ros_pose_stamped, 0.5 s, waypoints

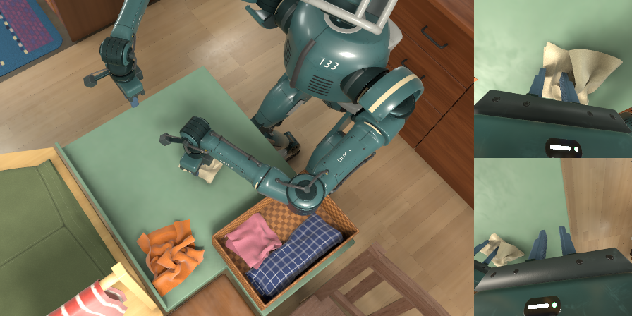R 518 -257 112, 0 0 -100, 0 -100 0, 25. L 464 -16 14, 0 0 -100, -89 -46 0, 29. Base. Camera 734 437 1212, -28 -31 -91, -79 61 4
right_pose: {position: {x: 0.5175, y: -0.2574, z: 0.1119}, orientation: {x: 1.000, y: -0.002, z: -0.001, w: 0.001}}
right_gripper: {position: 0.0254}
left_pose: {position: {x: 0.4645, y: -0.0162, z: 0.0136}, orientation: {x: 0.854, y: -0.520, z: 0.002, w: 0.000}}
left_gripper: {position: 0.0291}
base: {forward: 0.0000, left: 0.0000, turn_left: 0.000}

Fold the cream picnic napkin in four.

right_pose: {position: {x: 0.5179, y: -0.2575, z: 0.1115}, orientation: {x: 1.000, y: -0.003, z: 0.000, w: -0.004}}
left_pose: {position: {x: 0.4627, y: -0.0161, z: 0.0077}, orientation: {x: 0.854, y: -0.519, z: -0.001, w: 0.003}}
left_gripper: {position: 0.0200}
